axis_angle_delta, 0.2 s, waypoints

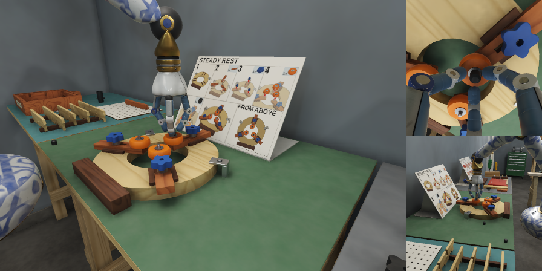R 527 -85 89, 0 1 -100, 33 -94 -1, 25, tips 0 -20 147, 18 10 147, -18 10 147. Base. Camera 191 -551 279, 65 67 -35, 71 -70 -1

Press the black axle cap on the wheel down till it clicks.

position: 0.0 0.0 -0.6; rotation: -0.19 -0.81 0.55 0.1; gripper: 1.7; thumb: 0.0 0.6 0.0; index: -0.4 -0.2 0.0; middle: 0.4 -0.3 0.0
base: 0.0 0.0 0.0
